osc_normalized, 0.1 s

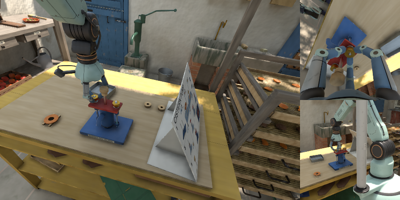R 468 63 187, 0 0 -100, 99 13 0, 24, tips 0 -20 145, 16 10 145, -18 10 145. Base. Camera 85 -206 547, 77 10 -63, 21 -97 11

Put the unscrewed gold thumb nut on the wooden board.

[-0.002, -0.001, 0.001, 0.000, 0.000, 0.053, 0.88, 0.000, 0.000, 0.000, 0.000, 0.000, 0.000, 0.000, 0.000, 0.000, 0.000, 0.000, 0.000]
